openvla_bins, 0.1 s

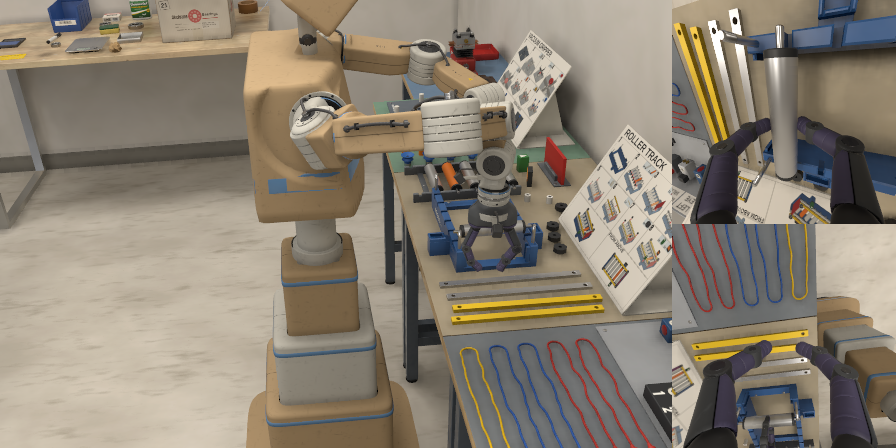R 307 81 1440, 5 86 50, -99 -1 13, 27, tips 0 -22 146, 0 21 147. L 380 6 1752, 7 98 18, -4 -18 98, 25, tips 0 21 145, 0 -21 146. Base. Camera 995, -5 -86 -50

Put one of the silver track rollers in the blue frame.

128 128 128 128 128 128 55 128 128 128 128 128 128 128 132 130 128 128 128 22 128 128 128 128 128 128 128 128 128
